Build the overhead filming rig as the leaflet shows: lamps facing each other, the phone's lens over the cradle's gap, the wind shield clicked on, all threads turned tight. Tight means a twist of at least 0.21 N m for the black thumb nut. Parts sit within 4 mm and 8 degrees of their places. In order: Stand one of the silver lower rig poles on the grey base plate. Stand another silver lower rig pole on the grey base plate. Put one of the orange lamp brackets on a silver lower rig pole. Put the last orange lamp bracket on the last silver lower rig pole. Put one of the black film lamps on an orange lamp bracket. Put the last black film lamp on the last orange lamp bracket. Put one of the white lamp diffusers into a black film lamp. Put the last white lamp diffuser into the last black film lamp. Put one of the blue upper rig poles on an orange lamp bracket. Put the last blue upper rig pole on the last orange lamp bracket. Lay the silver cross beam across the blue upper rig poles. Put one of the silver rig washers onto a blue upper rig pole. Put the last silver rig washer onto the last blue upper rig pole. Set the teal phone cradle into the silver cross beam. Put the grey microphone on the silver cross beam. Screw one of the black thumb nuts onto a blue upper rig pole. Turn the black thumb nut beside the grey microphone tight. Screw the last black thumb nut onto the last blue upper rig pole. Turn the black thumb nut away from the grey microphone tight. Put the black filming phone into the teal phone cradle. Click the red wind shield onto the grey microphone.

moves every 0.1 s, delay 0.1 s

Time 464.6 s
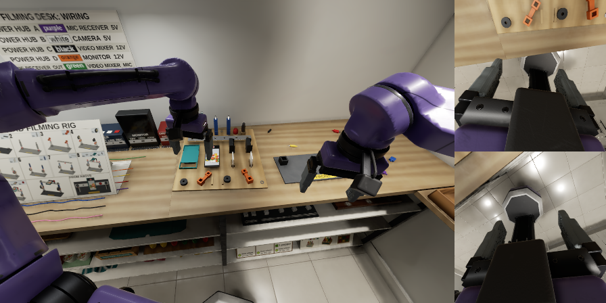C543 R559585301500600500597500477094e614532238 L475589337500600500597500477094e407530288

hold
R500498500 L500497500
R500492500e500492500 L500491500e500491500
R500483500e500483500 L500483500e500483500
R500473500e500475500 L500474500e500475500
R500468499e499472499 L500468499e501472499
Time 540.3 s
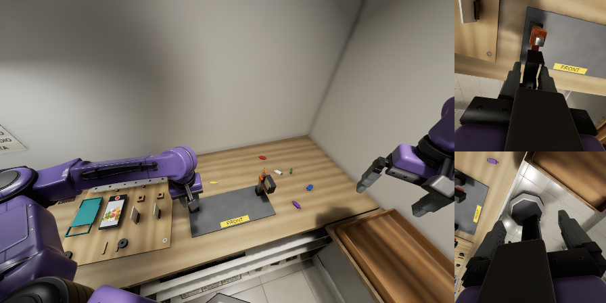C543 R591585297500600500583500445094e626545222 L468633322499600504596500527033e389578296

L491473501e493493493
L475476503499502500500e482496480
L459490505
L450505506498503500500
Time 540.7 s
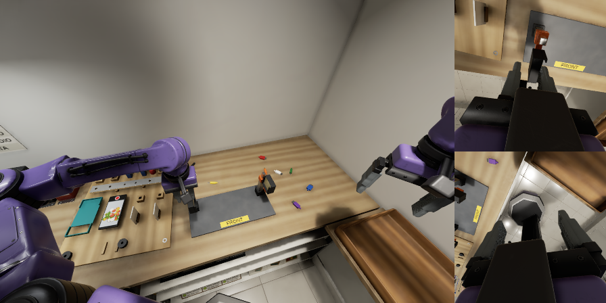C543 R591586297500600500584500445094e626545222 L461625323499600504597500526033e383576290

L448520506498503500493
L452531506498503500500
L456538506499503500500
L458541506499503500500
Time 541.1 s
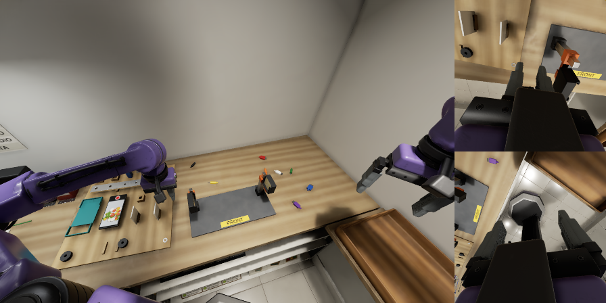C543 R591585297500600500584500445094e627545222 L445635325500600501598500522026e376578277

L457542506499503500500
L457542505499503500500
L465534504
L479520502
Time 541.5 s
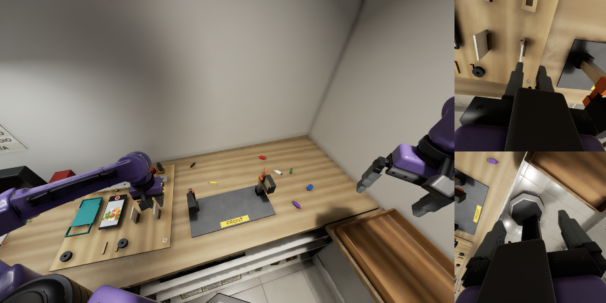C543 R591585297500600500584500445094e627545222 L430649327500600500598500519026e373579268

hold
L499501500
hold
hold
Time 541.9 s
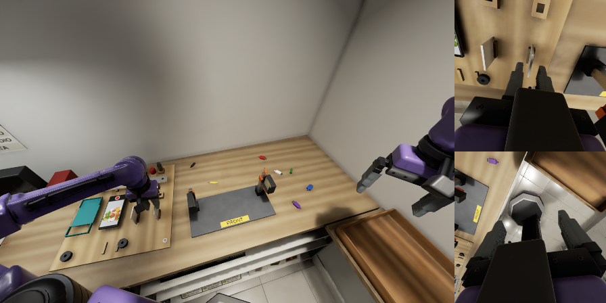C543 R591585297500600500584500445094e626545222 L428651328500600500598500519026e372579267

L500512500
L500521501
L500520501
L501511500
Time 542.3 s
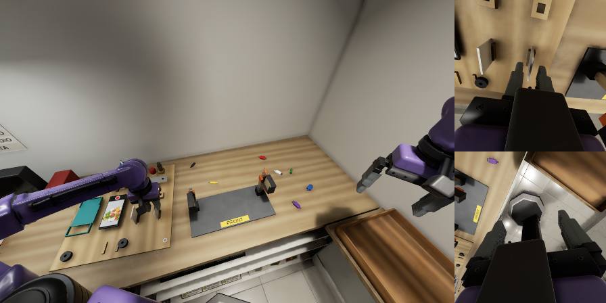C543 R591585297500600500584500445094e627545222 L428656328500600500598500519026e373579269

hold
hold
hold
L499500500500500500474
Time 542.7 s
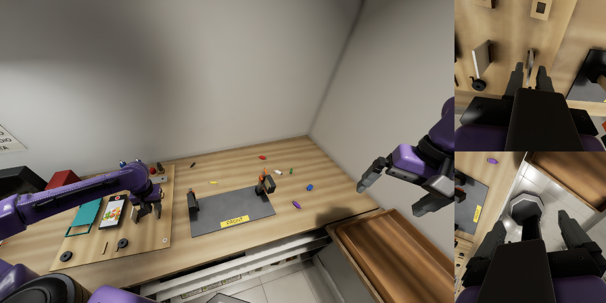C543 R591585297500600500584500445094e626545222 L428657328500600500598500519026e373580269

hold
hold
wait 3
L501489500
L502478501
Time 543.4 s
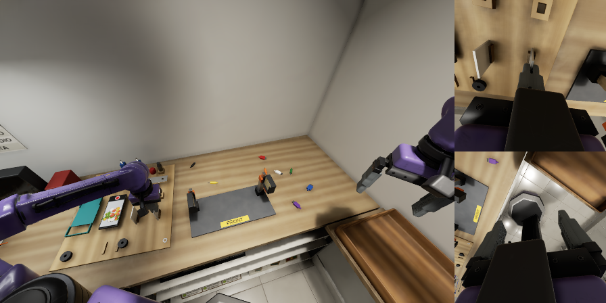C543 R591585297500600500584500445094e626545222 L428657328500600500598500519003e372579268

L510467501
L518463502
L529459503501500501500
L537456505501499501500
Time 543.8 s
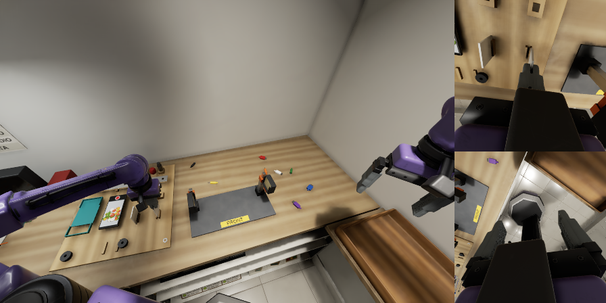C543 R591585297500600500583500445094e627545222 L432646328500600501598500519003e373579270

L542454505502499500500
L543453505502499500500
L543452504e519494537
L543453505502499500500e524492539
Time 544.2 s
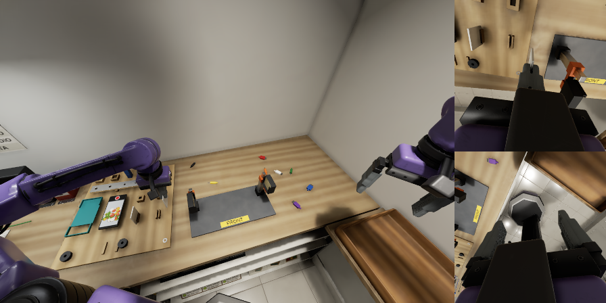C543 R591585297500600500584500445094e626545222 L446630330499600503598500520003e378576282

L546456505e529490541
L549462506502499500500
L555474506
L559486506502499501500
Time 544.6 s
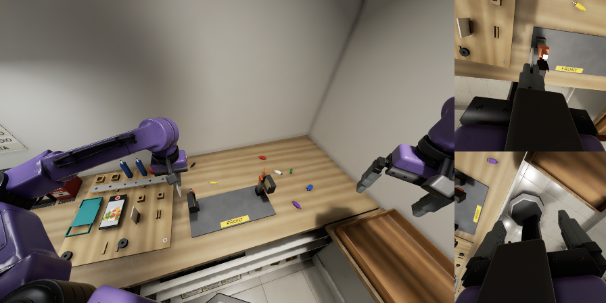C543 R591586297500600500583500445094e627545222 L462615332499600505598500521003e390572296

L563495507503499501500e548492540
L564499507504499500500
L564500507504499500500
L564500507503498499500e557493527
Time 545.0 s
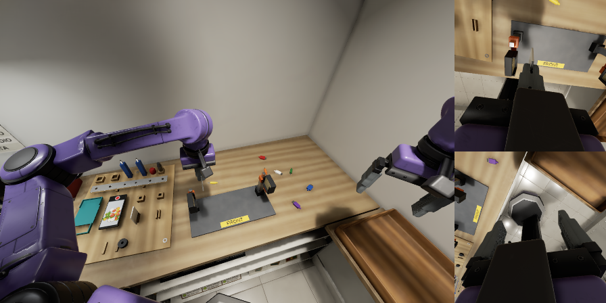C543 R591586297500600500583500445094e626545222 L484612334497600508597501522003e408568310

L564500507503498499500e559496523
L564501507503499499500e559497518
L564501508504499500500e560496513
L564500508504499500500e563498509
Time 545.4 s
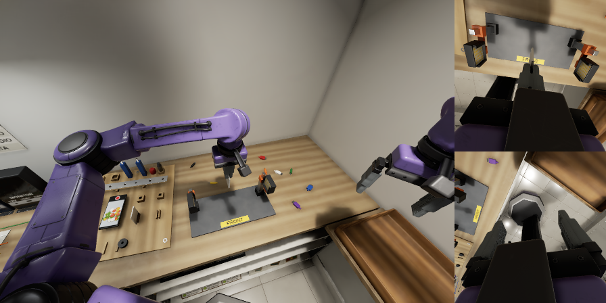C543 R591586297500600500583500445094e626545222 L507612336497599511597501524003e429566317

L564500507504499500500e563498504
L562501507e561499499
L556505507503499499500e556503496
L547508506503499499500e547506494
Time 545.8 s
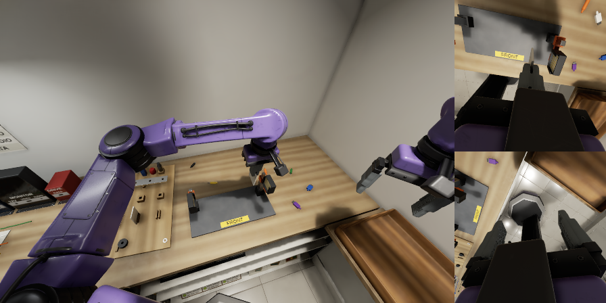C543 R591586297500600500583500445094e626545222 L529612339495599514597501525003e451565317

L530508504
hold
hold
L499500501
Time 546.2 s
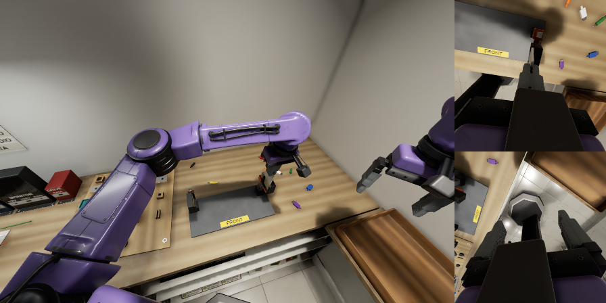C543 R591585297500600500584500445094e626545222 L539614340496599516596500526003e459567316

hold
L500501501
L500506501
L499510502
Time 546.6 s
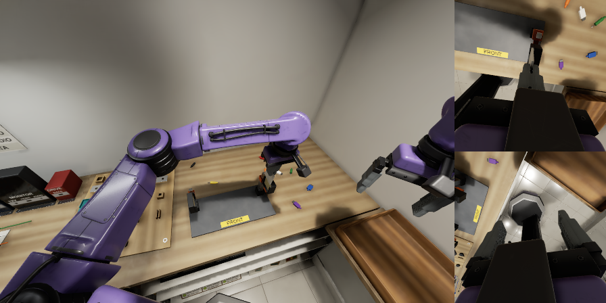C543 R591585297500600500584500445094e626545222 L539614340496599516597500526003e459567316

L500509503
L502505502
L504502498
L504501494499500499500
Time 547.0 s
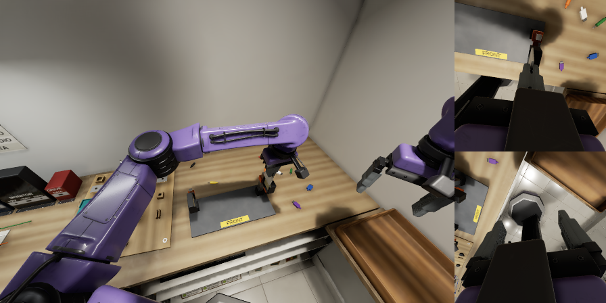C543 R591585297500600500583500445094e627545222 L539617341496599516596500526003e460568316

L502501495497500499500
L500501499493500498500
L498503503491500497500e499510502
L498504504491500497500
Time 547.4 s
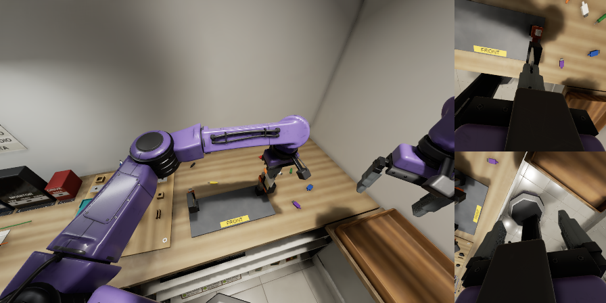C543 R591585297500600500584500445094e626545222 L540617340497599511597500526003e459569316

L498509503494500498500
L499512502
L499515501
L499516501
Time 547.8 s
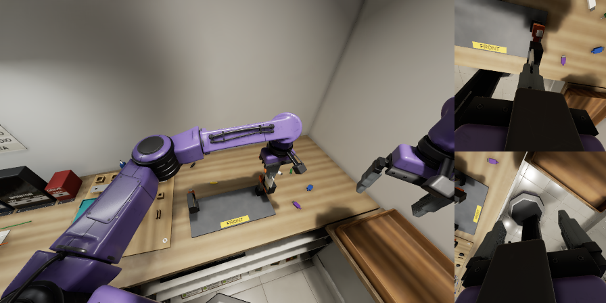C543 R591586297500600500584500445094e626545222 L540621341500600505596499526003e459573317

L499516501
L499516502e501511501
L499513501
L500510500
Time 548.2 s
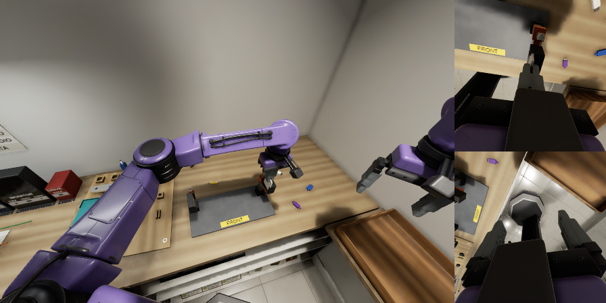C543 R591586297500600500584500445094e626545222 L539627341500600504596499526003e459576317

hold
hold
hold
hold
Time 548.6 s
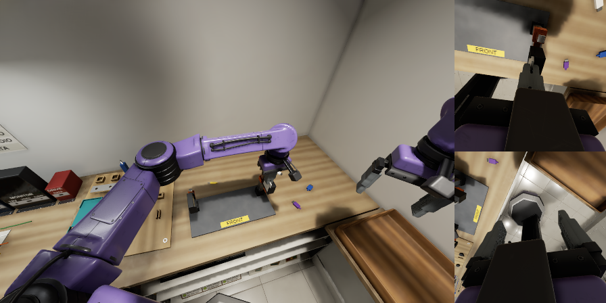C543 R591586297500600500584500445094e626545222 L539628341500600505596499526003e459577317

L499501501500500500515
hold
hold
hold
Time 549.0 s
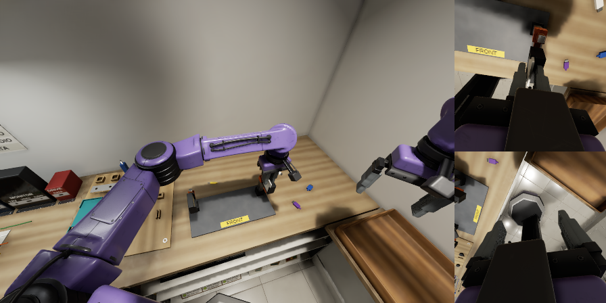C543 R591586297500600500584500445094e626545222 L539629341500600505596499526018e458577317

L500498500
L499489499
L495480499
L479479497499501500500e479491504
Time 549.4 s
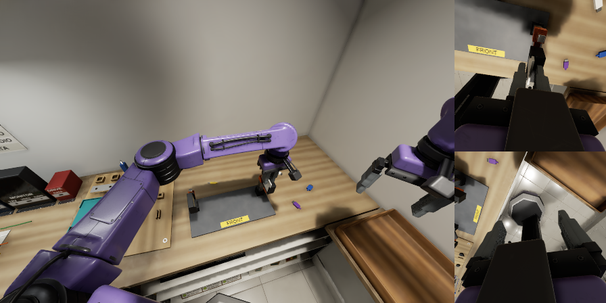C543 R591586297500600500583500445094e626545222 L539626341500600505596499526018e458575317

L460485495e459494506
L444493492499501500500e444500506
L435499492499501500508e437499502
L433502491e435502497
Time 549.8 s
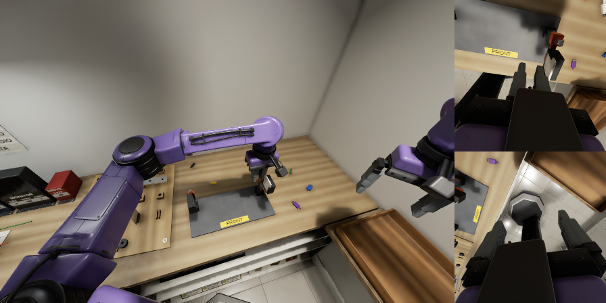C543 R591586297500600500584500445094e627545222 L523622339500600505597499525026e441574319

L433504491498501501500e436504492
L434503490e438503487
L434503490499501501500e439503482
L433504490499501501500e437506476
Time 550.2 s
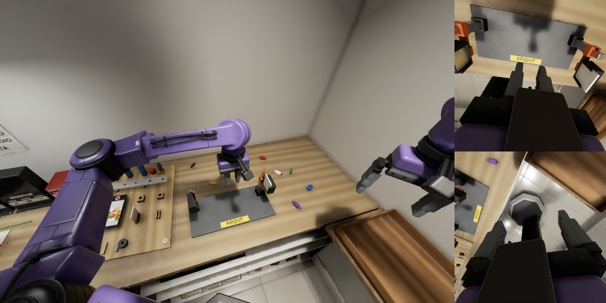C543 R591586297500600500584500445094e626545222 L499623336500600504597499524026e418575315

L433503491
L432504491498501501500
L433503491
L434504490498501500500e448505457
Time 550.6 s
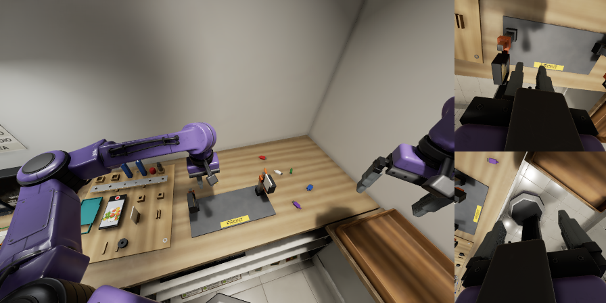C543 R591585297500600500584500445094e627545222 L476624333500600503597499523026e397576303

L434506490499501500500e451506453
L435512491e457506450
L436519491499501501500e462503447
L438525491e468502448
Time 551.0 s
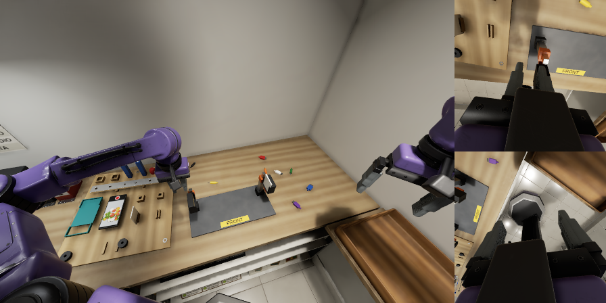C543 R591585297500600500584500445094e627545222 L453627330501600502598499521026e381578286

L440528491499501501500
L441530492499501501500
L442531492
L441531492499501500500
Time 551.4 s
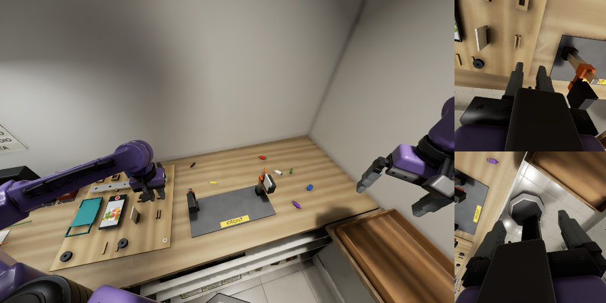C543 R591585297500600500583500445094e626545222 L432638327500600501598500520026e372578268

L441531492499501500500e491495458
L441530492e494492461
L445528492500501501500
L461520494500501501500
